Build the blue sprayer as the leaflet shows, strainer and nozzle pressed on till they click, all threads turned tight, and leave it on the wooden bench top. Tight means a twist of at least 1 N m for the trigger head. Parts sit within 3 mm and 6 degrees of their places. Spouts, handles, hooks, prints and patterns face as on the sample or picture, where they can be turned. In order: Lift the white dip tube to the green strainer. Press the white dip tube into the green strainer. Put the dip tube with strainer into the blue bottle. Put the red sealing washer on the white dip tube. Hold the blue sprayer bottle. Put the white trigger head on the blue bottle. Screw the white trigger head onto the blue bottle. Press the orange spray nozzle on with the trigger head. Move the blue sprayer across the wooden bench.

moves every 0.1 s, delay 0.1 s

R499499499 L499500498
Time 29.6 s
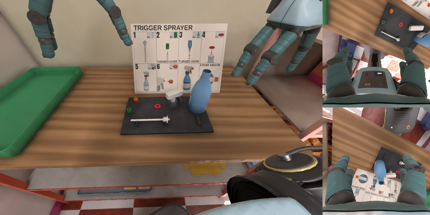C545 R557533312500600500409500458112t519434631i519566631m481566631r481434631e603509259 L466519311500600500591500542112t519566631i519434631m481434631r481566631e445496245 E475545

R500497498 L499497498
R500492498e500492500 L499492498e500493501
R500483498e500484500 L500483499e500484501
R499475499e500475501 L500475499e501476501
R499468499e499471501 L500468498e503475503
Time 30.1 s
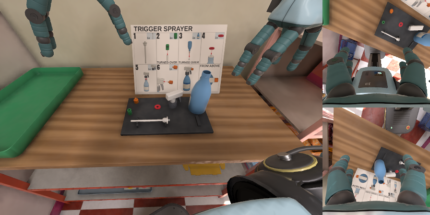C545 R557533312500600500409500458112t519434631i519566631m481566631r481434631e603507259 L466519311500600500591500543112t519566631i519434631m481434631r481566631e445495245 E475545

R499467499e498471501 L499467498e503475503
R499469498e499472500 L499470499e502475502
R499471498e500473500 L499472499e501474502
R500472498e500473500 L500472498e500474501
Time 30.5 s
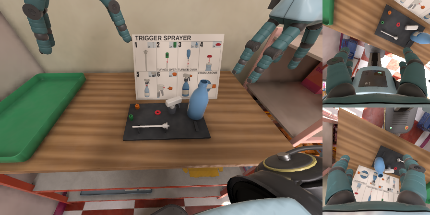C545 R556532312500600500409500458112t519434631i519566631m481566631r481434631e602508260 L466517311500600500591500543112t519566631i519434631m481434631r481566631e445497246 E475545

R500473499e500473500 L500473498e500473501
R500472499e500473500 L500472498e500473500
R499473499e500473501 L499474498e500472500
R499477498e502475501 L499478498e498471497
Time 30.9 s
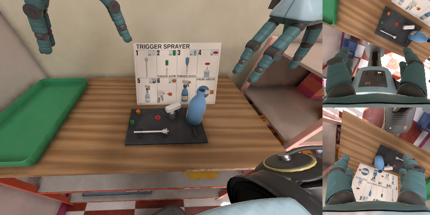C545 R557532312500600500409500458112t519434631i519566631m481566631r481434631e602508259 L466517311500600500591500543112t519566631i519434631m481434631r481566631e445497246 E475545

R499485498e503482500 L499485498e497477497
hold
hold
hold
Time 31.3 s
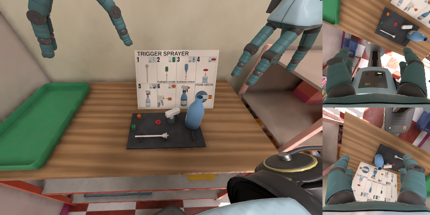C545 R556533312500600500409500458112t519434631i519566631m481566631r481434631e603509259 L466519311500600500591500542112t519566631i519434631m481434631r481566631e444496245 E475545

hold
B499499494
B497498479
B495497461
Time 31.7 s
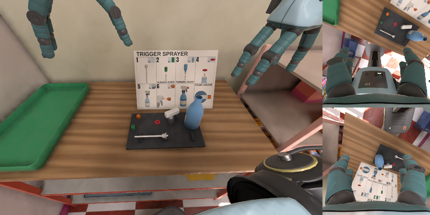C545 R557533312500600500409500458112t519434631i519566631m481566631r481434631e603509260 L466519311500600500591500542112t519566631i519434631m481434631r481566631e445496244 E475545

B494496450
B494495449
B495496457
B497498473
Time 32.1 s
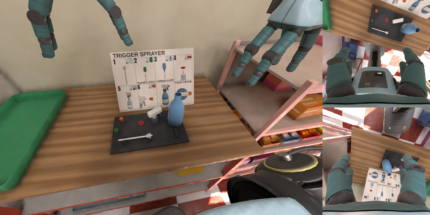C545 R556533312499600500409499458112t519434631i519566631m481566631r481434631e602509259 L466519311500600500591500542112t519566631i519434631m481434631r481566631e444496245 E475545

hold
R496499499
L498500499
hold
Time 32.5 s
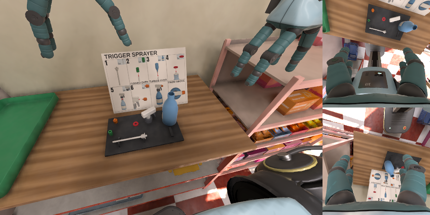C545 R556533312500600500409500458112t519434631i519566631m481566631r481434631e603509259 L465519311500600500591500543112t519566631i519434631m481434631r481566631e445496245 E475545

hold
hold
hold
hold
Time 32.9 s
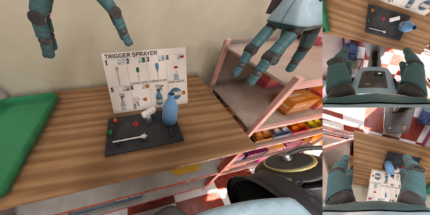C545 R556533312499600500409500458112t519434631i519566631m481566631r481434631e602509259 L466519311500600500591500542112t519566631i519434631m481434631r481566631e444496245 E475545

hold
hold
hold
hold
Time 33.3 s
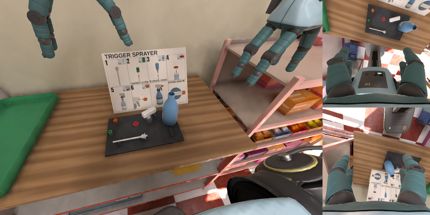C545 R557533312500600500409500458112t519434631i519566631m481566631r481434631e603509259 L466519311500600500591500542112t519566631i519434631m481434631r481566631e444496245 E475545

R501499499500499501500
R504500499501498504500
R508500500502497507500
R512501502503496511500
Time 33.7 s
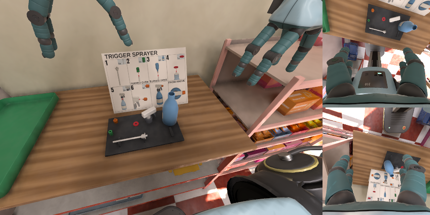C545 R557533312497600500410497457112t519434631i519566631m481566631r481434631e604510259 L466519311500600500591500542112t519566631i519434631m481434631r481566631e445496245 E475545

R514502503503493514500
R513504505504490517500
R511506508506486519500e523546513
R506508510507483520500e521552520
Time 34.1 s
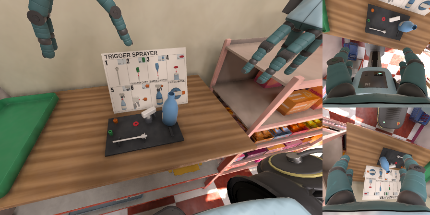C545 R562535314476597504417482447112t519434631i519566631m481566631r481434631e612524261 L466519311500600500591500542112t519566631i519434631m481434631r481566631e444496245 E475545

R498508513508478520500e516553529
R488507515510474518500e509552538
R478503516512470516500e501546546
R466498515515467513500e492538555
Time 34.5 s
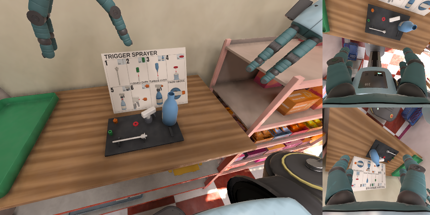C545 R559537320454589503442472424112t519434631i519566631m481566631r481434631e616541273 L465519311500600500591500542112t519566631i519434631m481434631r481566631e444496245 E475545

R455493513517464510500e483525559
R443490510518462505500e472513562
R432492507518461500500e463499563
R424500503516462493500e460483555
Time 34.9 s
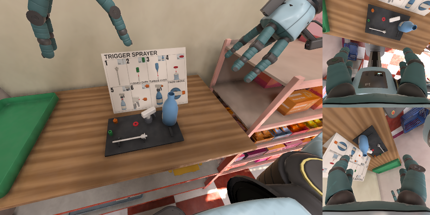C545 R542535324446584498482486403112t519434631i519566631m481566631r481434631e608548294 L465519311500600500591500542112t519566631i519434631m481434631r481566631e444496244 E475545

R423512500512465488500e459473545
R429522497510470483500e460466534
R439530495508475481500e462465525
R451534495507479480500e466466517
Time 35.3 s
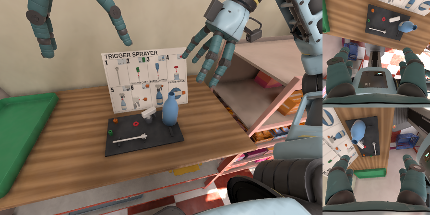C545 R520540324461592492516498401112t519434631i519566631m481566631r481434631e597540305 L466519311500600500591500542112t519566631i519434631m481434631r481566631e445496244 E475545

R462535497507483481500e469467511
R472533499507486482500e472469506
R481529500507489484500e476472502
R488524501506492486500e480476500
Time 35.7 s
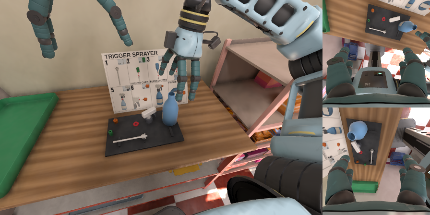C545 R507553324487599495537500407112t519434631i519566631m481566631r481434631e584526310 L466519311500600500591500542112t519566631i519434631m481434631r481566631e445496245 E475545

R494518502505494488500e484480498
R497513502504496491500e488485498
R499508501503498494500
hold
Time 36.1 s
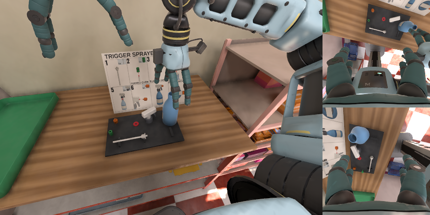C545 R506558325499600499542499409112t519434631i519566631m481566631r481434631e579520310 L466519311500600500591500542112t519566631i519434631m481434631r481566631e445496245 E475545

hold
hold
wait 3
R499499497
hold
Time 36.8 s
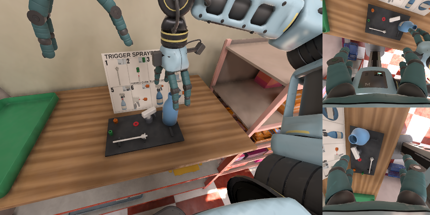C545 R506558325500600500542500409112t519434631i519566631m481566631r481434631e579520310 L466519311500600500591500542112t519566631i519434631m481434631r481566631e445496245 E475545

hold
R499499498
hold
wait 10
Rt500512500i500488500m500488500r500512500 L499509499500509500500t500488500i500512500m500512500r500488500e491501502
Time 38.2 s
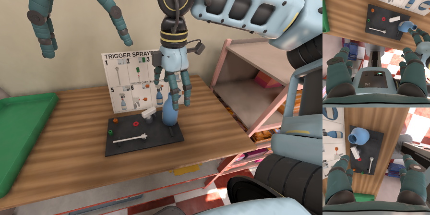C545 R506558324500600500542500409112t519434631i519566631m481566631r481434631e579520310 L466519311500600500591500542112t519566631i519434631m481434631r481566631e445496245 E475545

R499499499501500500500 L498519501500520500500e483501501
Rt500511500i500489500m500489500r500511500 L497535503500537500500t500489500i500511500m500511500r500489500e476502501
Rt500510499i500490499m500490499r500510499 L496547505500550500500t500489499i500510499m500510499r500490499e472504502
Rt500511500i500490500m500490500r500510500 L496557506500560500500t500489499i500511500m500511500r500489500e469508505
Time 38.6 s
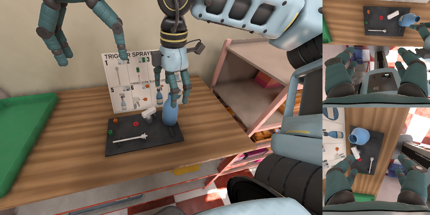C545 R506558325500600500542500409089t519448631i519553632m481553632r481447632e579520310 L465529313500600499600501509089t519552631i519447631m481447631r481553631e438496245 E475545

Rt500511500i500489500m500489500r500511500 L497560507501564499500t500489494i500511496m500511496r500489496e469512509
Rt500512500i500489500m500489500r500511500 L497562507501566499500t500486486i500512489m500512489r500488489e470516513
Rt500512500i500489500m500489500r500511500 L497562507500566499500t500484483i500515484m500515484r500485484e472520516
Rt500512500i500489500m500489500r500511500 L496562507500565500500t500487486i500515484m500515484r500485484e475523518
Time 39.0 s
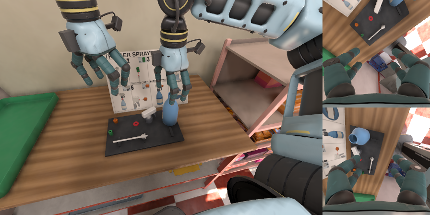C545 R506558325500600500542500409062t519463631i519540631m481540631r481460631e579520310 L464550316500600500578500438056t519534619i519462623m481462623r481538623e428501248 E475545

Rt500512500i500489500m500489500r500511500 L497563507500561499500t500491490i500512487m500512487r500488487e477526519
Rt500512500i500488500m500488500r500512500 L497565505501548499500t500492494i500509491m500509491r500491491e481526518
Rt500513500i500488500m500488500r500512500 L498566503501533499500t500491497i500508495m500508495r500492495e485524516
Rt500506500i500487500m500487500r500513500 L499567500501518500500t500496499i500509497m500509497r500491497
